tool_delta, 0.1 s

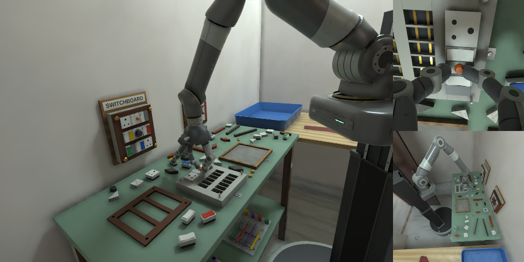R -16 404 733, 4 100 -4, -78 5 62, 15, tips 0 -23 175, 30 122 159, 0 16 175, -30 122 160. Base. Camera 1291, -2 33 94, 100 8 0

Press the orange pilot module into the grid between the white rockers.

R499499490499499499573t500473501i500503497m500546503r500504497
